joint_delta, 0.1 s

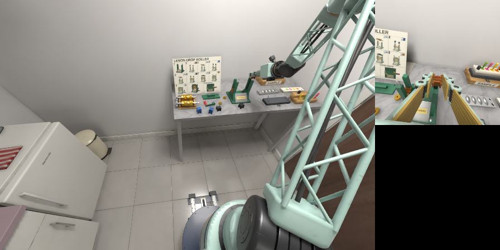R joints 34 43 104 -61 -31 36, 948 -427 217, 81 0 -58, 1 -100 0, 30. Torso joints 166. Base. Camera 57 201 741, 64 -8 -76, -12 -99 0

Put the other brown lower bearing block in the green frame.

R501514503523490473489 B500500500
